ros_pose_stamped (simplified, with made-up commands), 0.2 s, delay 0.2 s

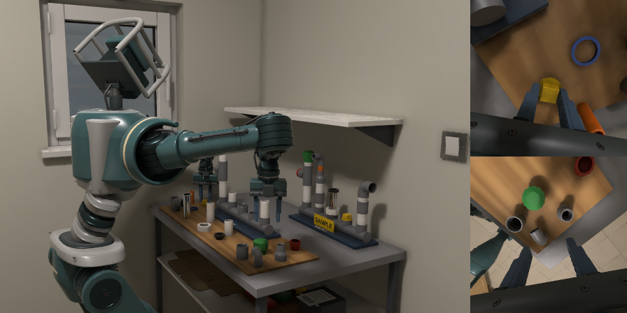R 400 -257 156, 0 1 -100, 78 -62 0, 54. L 593 393 39, -1 1 -100, -70 71 1, 29. Base. Camera -467 -1249 568, 59 79 -17, 80 -60 1
right_pose: {position: {x: 0.4001, y: -0.2571, z: 0.1564}, orientation: {x: -0.901, y: -0.434, z: -0.003, w: 0.002}}
right_gripper: {position: 0.0542}
left_pose: {position: {x: 0.5934, y: 0.3933, z: 0.0394}, orientation: {x: 0.380, y: -0.925, z: -0.006, w: 0.002}}
left_gripper: {position: 0.0286}
base: {forward: 0.0000, left: 0.0000, turn_left: 0.000}

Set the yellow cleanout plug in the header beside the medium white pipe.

right_pose: {position: {x: 0.4001, y: -0.2573, z: 0.1562}, orientation: {x: -0.901, y: -0.434, z: -0.003, w: 0.002}}
left_pose: {position: {x: 0.5933, y: 0.3934, z: 0.0465}, orientation: {x: 0.381, y: -0.925, z: -0.006, w: 0.002}}
left_gripper: {position: 0.0002}
